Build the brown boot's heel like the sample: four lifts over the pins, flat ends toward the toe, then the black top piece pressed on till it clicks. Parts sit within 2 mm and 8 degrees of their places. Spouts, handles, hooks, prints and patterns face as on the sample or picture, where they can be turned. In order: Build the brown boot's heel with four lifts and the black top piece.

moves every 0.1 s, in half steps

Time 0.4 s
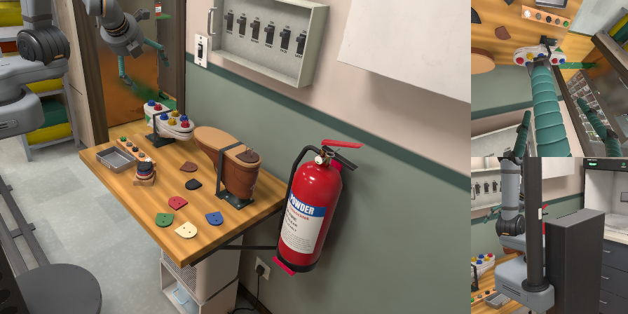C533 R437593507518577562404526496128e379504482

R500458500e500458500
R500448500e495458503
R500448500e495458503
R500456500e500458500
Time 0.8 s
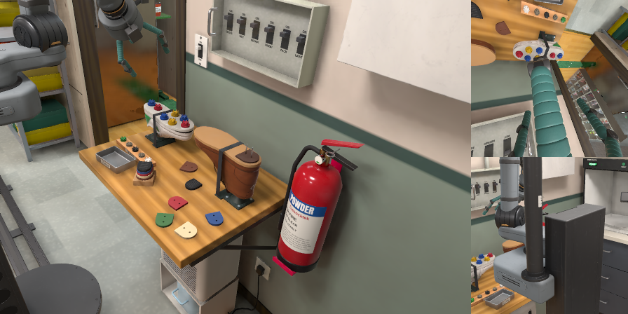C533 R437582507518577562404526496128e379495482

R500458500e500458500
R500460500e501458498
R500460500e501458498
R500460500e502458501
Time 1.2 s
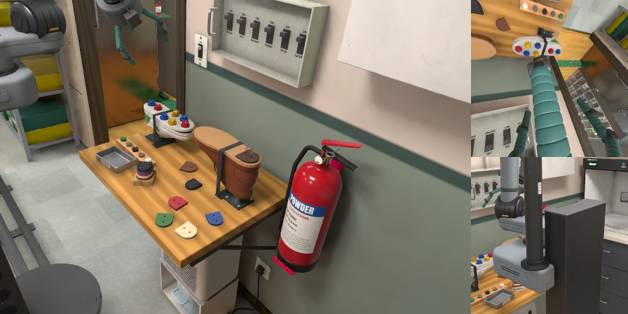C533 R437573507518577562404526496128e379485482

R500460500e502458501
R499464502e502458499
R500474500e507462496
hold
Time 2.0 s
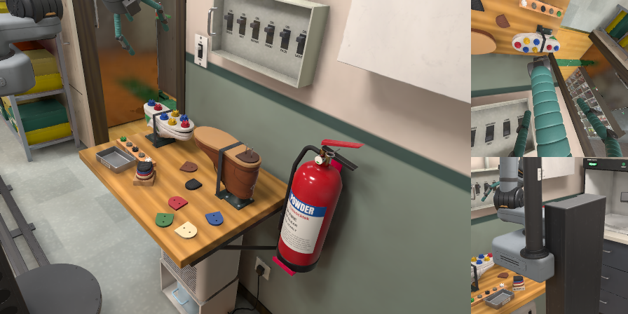C533 R437567507518577562404526496128e380476481

hold
B500495504
B500485512
B500474521
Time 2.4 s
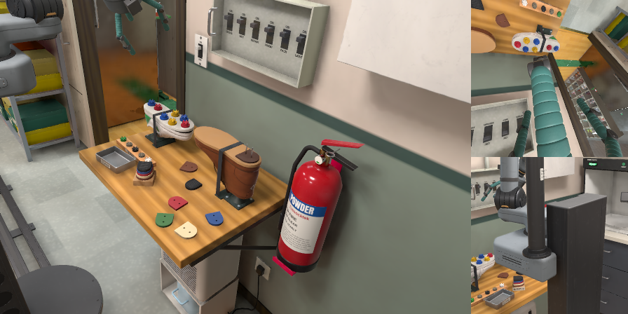C533 R437567507517577562404526494128e381476480

B499464529
B497456537
B496448543
B495442549
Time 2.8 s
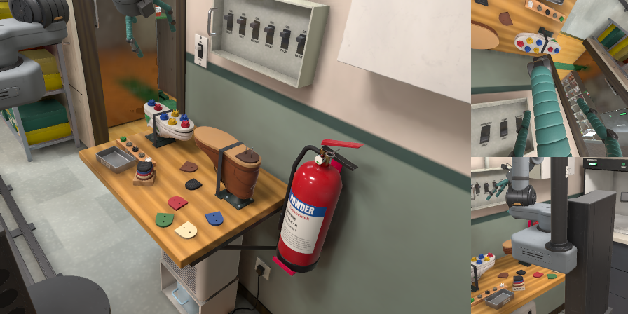C533 R443566502510577563405526483128e389476471

B492438553
B489436555
B486436556
B484437556
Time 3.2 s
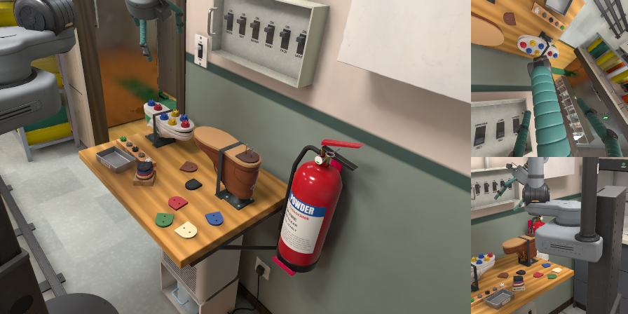C533 R449567495499577564409526467128e400476456

B482440555
B480445552
B480451548
B482458542
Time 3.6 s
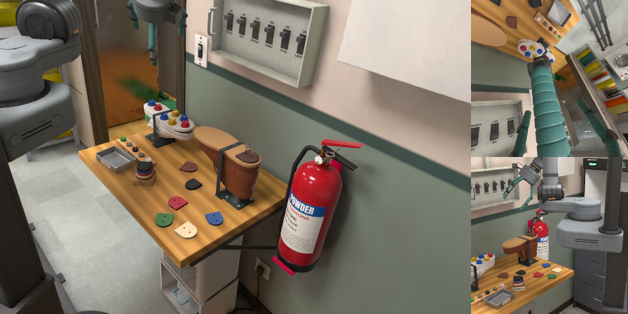C533 R451566488489577563415526454128e410476442

B484466536
B486474529
B489482521
B494490512
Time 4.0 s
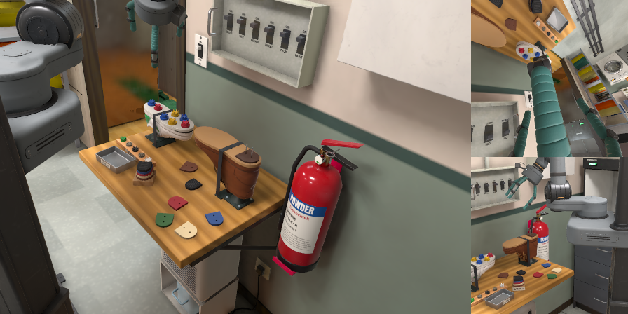C533 R451566484484577562419526447128e414476433

hold
hold
hold
hold
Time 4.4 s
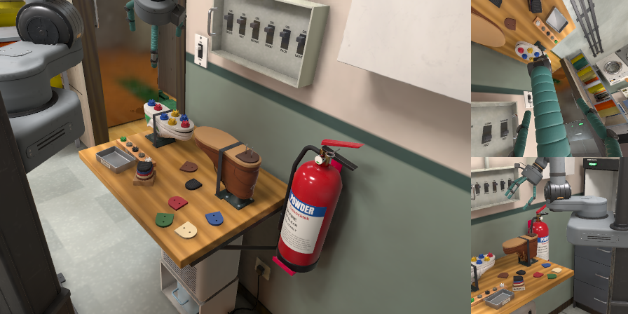C533 R451567485484577562419526447128e415476433

hold
hold
hold
hold
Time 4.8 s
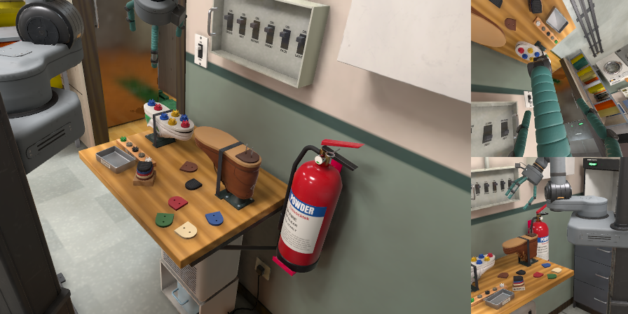C533 R451567484484577562419526447128e415476433

hold
hold
hold
hold
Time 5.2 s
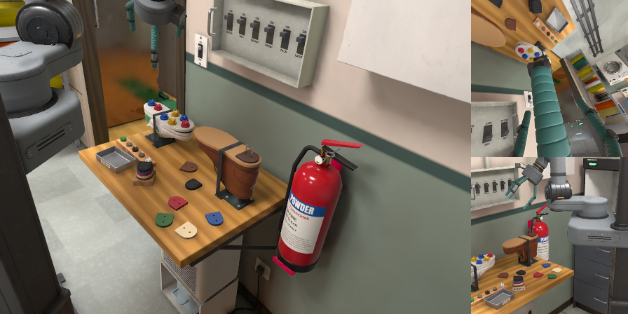C533 R451567484484577562419526447128e415476433

Re502498493
hold
Re503498486
R500506497499500499460
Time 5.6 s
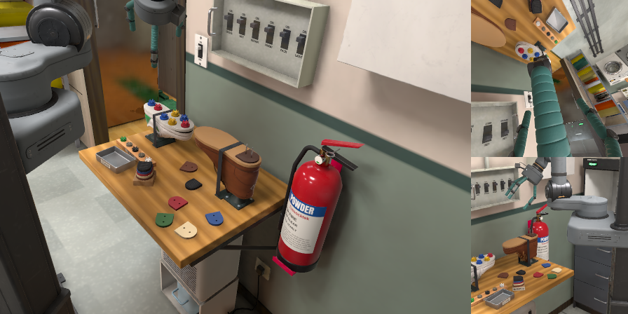C533 R451567484484577562419526447128e415476431

R499520496494500497460
R497544494483502488460
R495576489462506475460
R493592484447506470460
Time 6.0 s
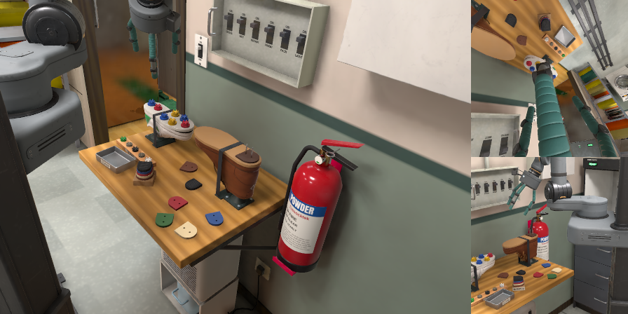C533 R450579482495588546421525444104e412476433

R492588486441502479460
R499582487442500488460
R503582489446498496460
R503590489456498497460
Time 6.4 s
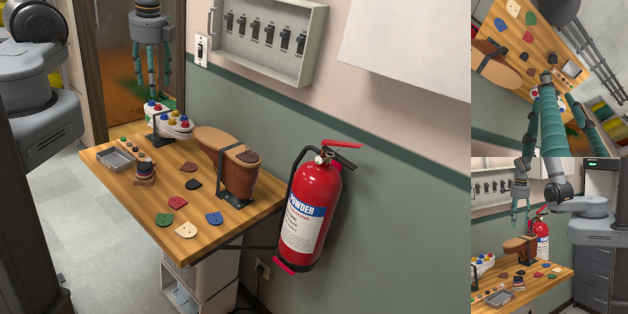C533 R450597479501600508423505436068e417479446

R499606490475498499460
R496622490492496500465
R499628490502496496500
R507620490509498489500e569572553
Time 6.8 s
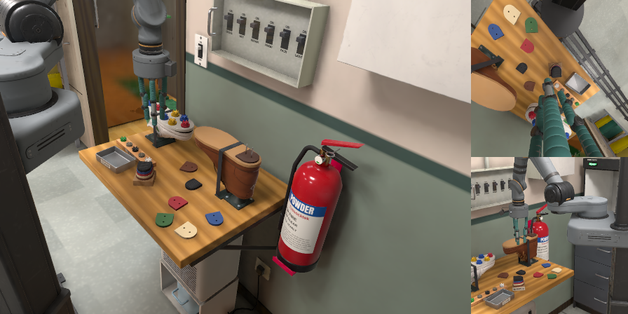C533 R450623478502600501425502434032e431492462

R507596496516498482500
R508576500520498478500
R506566503523498475500
R511576503528498468500
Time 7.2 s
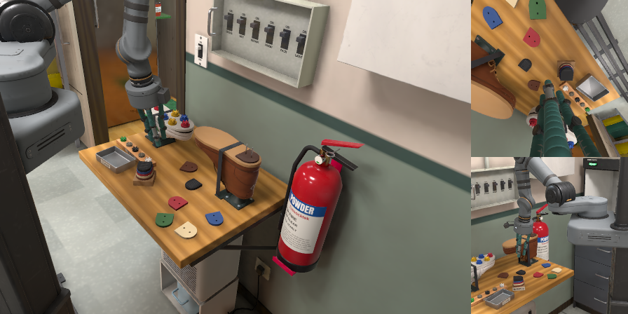C533 R451640479517597517428524435028e440507468

R518590505532498461500
R524602511529498464500
R529608516525498471500
R536598524516498482500
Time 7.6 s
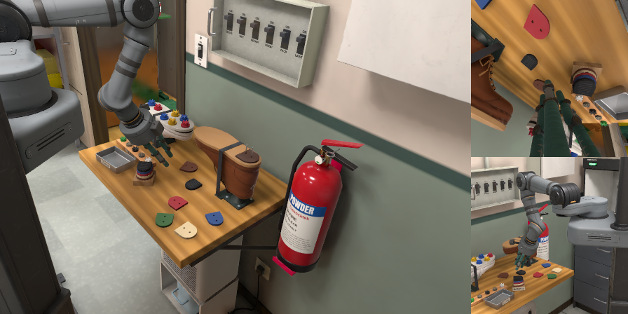C533 R456662482537585537438552442028e444540466

R542578529506498492500
R537548528
R524526519
R511510509
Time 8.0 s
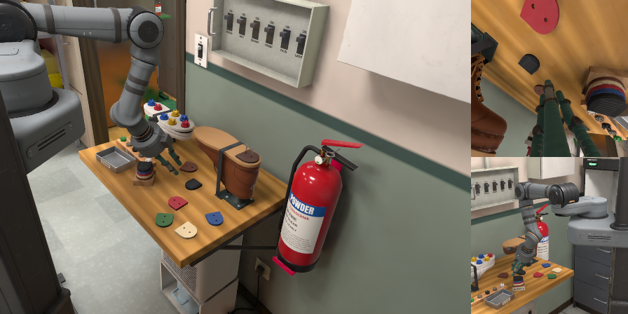C533 R463672488539584538439554442028e446552468

R506502503e466494485
hold
R501498499
hold
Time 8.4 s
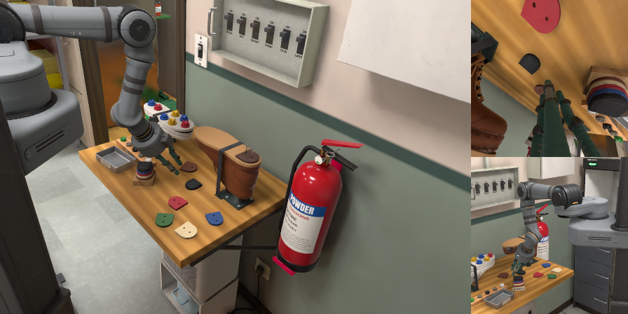C533 R463672488539584538439554442028e442552466

hold
hold
hold
hold
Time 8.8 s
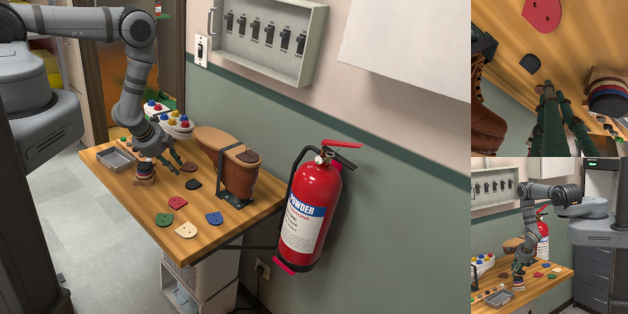C533 R464672488539584538439554442028e442552466

R508502512503500497500
R516504526507500493500
R528506545515500483500
R539508556523500475500
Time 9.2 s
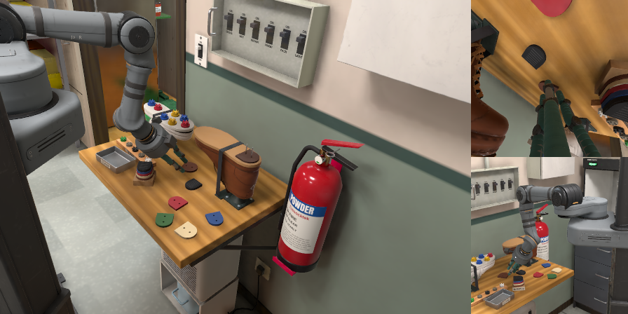C533 R468673495546577544444564446028e440556467

R546508564529500470500
R545506565529500470500
R539504556526502472500
R531504548520500478500
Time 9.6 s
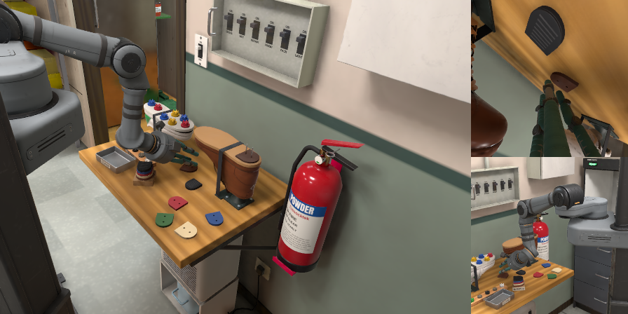C533 R478675508560556557459583461028e434572466

R522506535512500486500
R515510522506500495500
R507514510
R501516501
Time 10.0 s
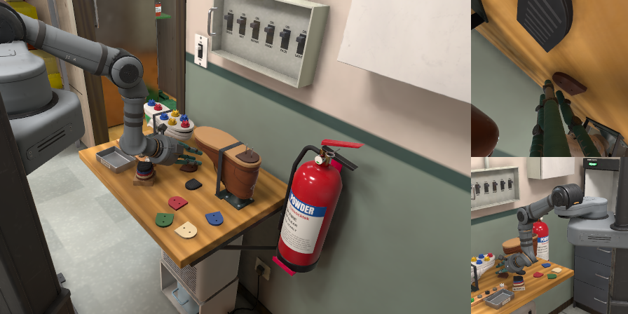C533 R480677512562552559463586464028e432580467

R496512490497500503500
R492504483493500507500
R487502469485500517500
R481502457478500523500
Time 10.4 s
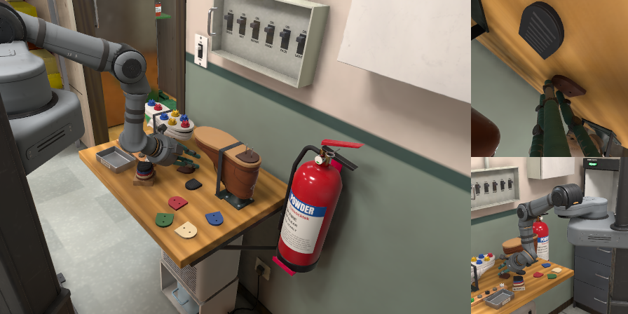C533 R478678507557561555456579458028e434576467

R477502447475500526500
R475504444474500528500
R473504443472500529500
R473502445474500528500
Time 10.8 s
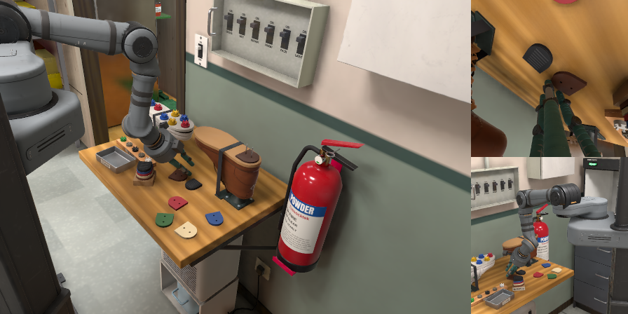C533 R472678495543580541442560445028e442562467

R477504450475500526500
R480502458480500522500
R487502471485500514500
R492500483491500508500
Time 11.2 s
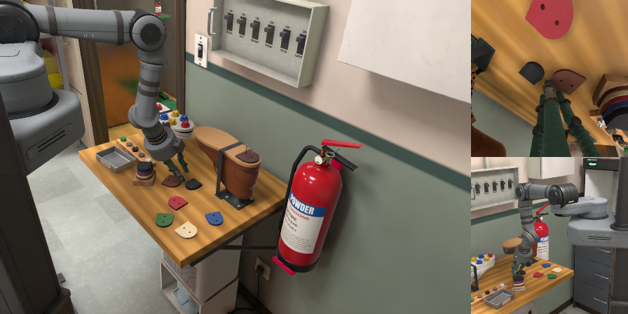C533 R469679487532590530435544438028e448554468

R496486490493500507500
R497474494494500505500
R492468486494500505500
R487472471493500507500
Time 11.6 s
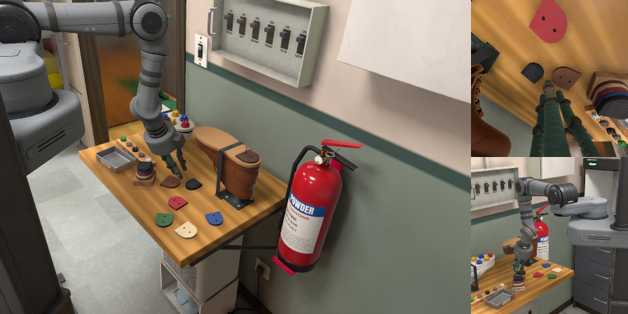C533 R467673484528593526433538436028e449547468

R487482471494500508500
R491492479497500506500
R495498486
hold
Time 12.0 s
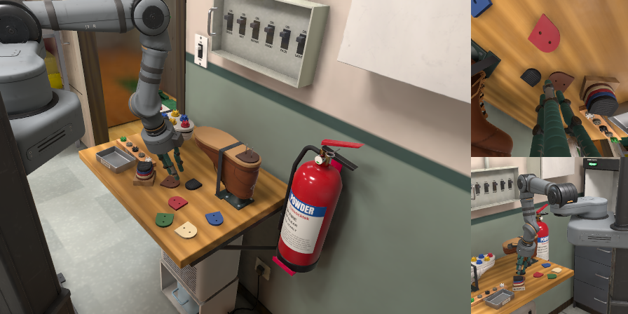C533 R465671480524594524432534435028e451543465

R499500499
hold
hold
hold
R497504500494502503540
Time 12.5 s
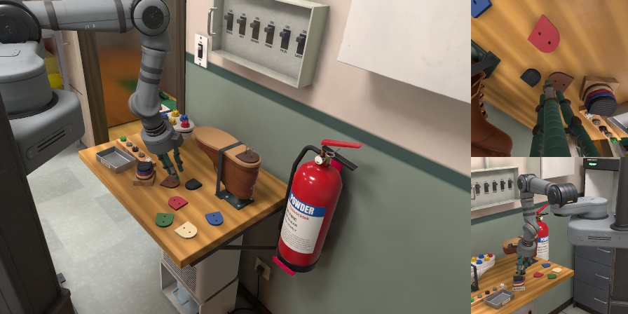C533 R465672480524594523432534435028e451543465

R493510501490504507540
R489516503487506510540
R484518504484508512537
R486518502482508519500
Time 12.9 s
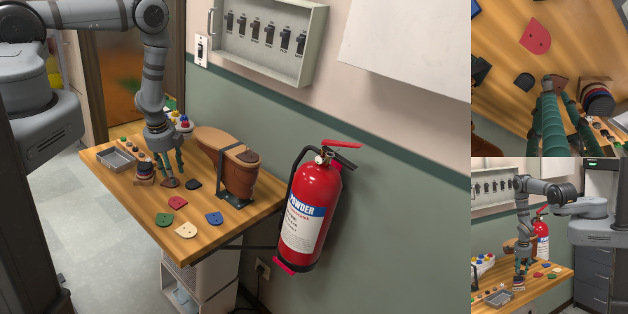C533 R462675480517598512426521436056e449544471

R490516501482508525500
R494516500485506525500
R496516498485504522500
R497516497491502514500e525516515
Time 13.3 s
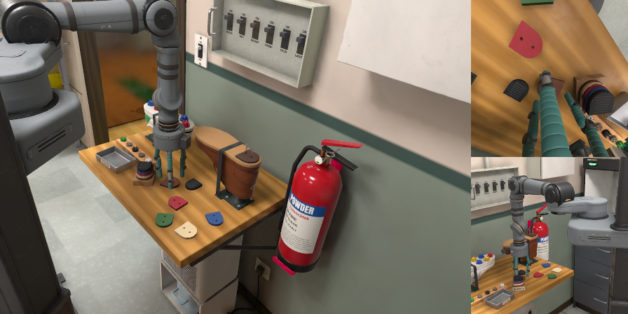C533 R461679480501600500422501437072e453546476

R499516499e518514510
R499516499
R500512500
hold
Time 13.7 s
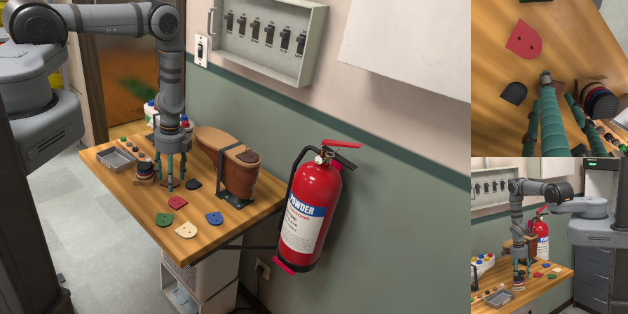C533 R461681480500600500422500437072e456549477

R500502500
hold
hold
R503500500500500500490e507498504
R504498499500500500490e510496505
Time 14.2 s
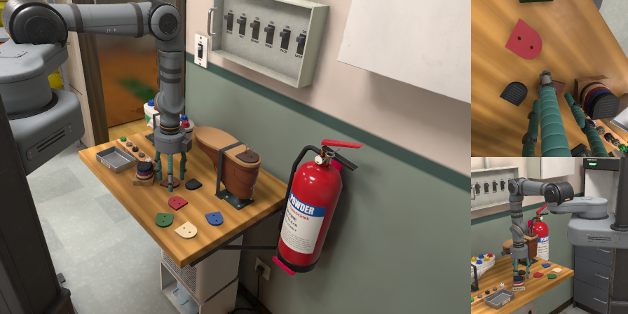C533 R461681480500600500422500438070e456549477

R504498499500500500460e507496502
R501498499500500500460e503498500
R499500499500500500460e500500500
R499500501500500500460e500500500
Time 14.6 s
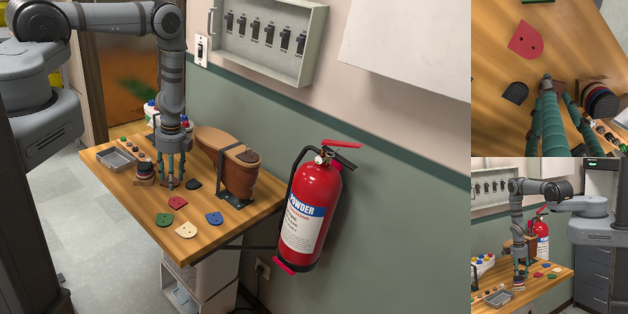C533 R462681480500600500422500437057e457548478

R500500500500500500460
R500498500
R499486499
R497468497503500497500
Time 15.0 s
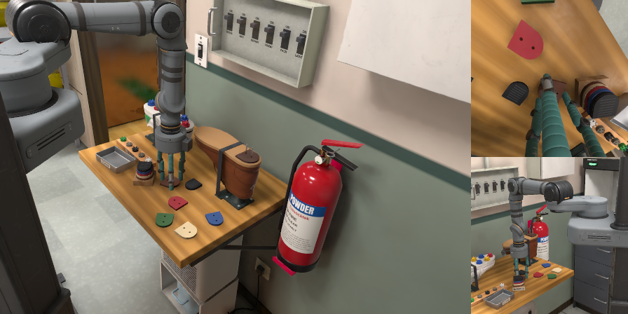C533 R462680480500600500422500438056e457547477

R497440491509502486500
R498414486513504479500
R503394480509510486500
R516386476500516500500
